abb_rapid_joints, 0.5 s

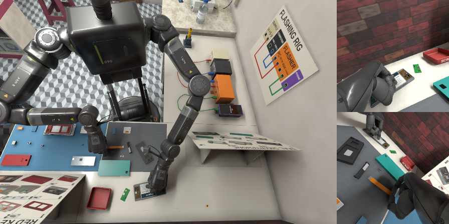R joints 65 50 -90 127 27 -82 90, 400 -171 11, 0 0 -100, 99 -11 0, 2, tips 17 34 107, 19 56 108, 6 45 62, -10 44 56, -22 42 51. L joints 78 20 -107 65 42 -8 75, 638 -13 15, 14 -48 -86, -90 30 -32, 0, tips 21 -44 80, 17 -48 125, 6 -43 74, -10 -41 67, -22 -38 60. Torso joints 318. Base. Camera 632 16 825, -38 21 -90, 31 95 9
T_ROB_R: MoveAbsJ [64.9,50.3,-90.5,127.3,26.6,-82.4,89.6], vmax, fine, tool0;
T_ROB_R: g_MoveTo 2.0;
T_ROB_R: Set_thumb [17.2,33.7,106.7];
T_ROB_R: Set_index [18.6,56.1,107.7];
T_ROB_R: Set_middle [6.5,45.3,62.4];
T_ROB_R: Set_ring [-10.5,43.5,56.2];
T_ROB_R: Set_little [-22.2,42.0,50.8];
T_ROB_L: MoveAbsJ [78.2,19.8,-106.6,65.0,42.2,-8.2,75.0], vmax, fine, tool0;
T_ROB_L: g_MoveTo 0.0;
T_ROB_L: Set_thumb [21.3,-44.4,80.3];
T_ROB_L: Set_index [17.2,-47.8,124.5];
T_ROB_L: Set_middle [6.3,-43.3,74.1];
T_ROB_L: Set_ring [-10.4,-40.5,66.6];
T_ROB_L: Set_little [-22.2,-38.2,59.9];
Set_torso [318.2];
Set_base [0.0,0.0,0.0];

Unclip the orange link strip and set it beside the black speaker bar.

T_ROB_R: MoveAbsJ [63.5,49.9,-91.1,126.1,25.0,-81.3,89.9], vmax, fine, tool0;
T_ROB_R: g_MoveTo 0.0;
T_ROB_R: Set_thumb [16.9,36.7,104.5];
T_ROB_R: Set_index [19.6,50.4,104.3];
T_ROB_R: Set_middle [6.5,44.5,63.0];
T_ROB_R: Set_ring [-10.7,43.7,56.1];
T_ROB_R: Set_little [-21.8,42.1,50.7];
T_ROB_L: MoveAbsJ [77.7,19.4,-107.4,64.3,42.5,-8.1,74.9], vmax, fine, tool0;
T_ROB_L: Set_thumb [22.0,-44.9,81.0];
T_ROB_L: Set_index [17.1,-45.3,123.7];
T_ROB_L: Set_middle [6.3,-43.3,74.0];
T_ROB_L: Set_ring [-10.4,-40.3,67.2];
T_ROB_L: Set_little [-22.1,-38.2,59.8];
Set_base [0.0,0.1,0.0];
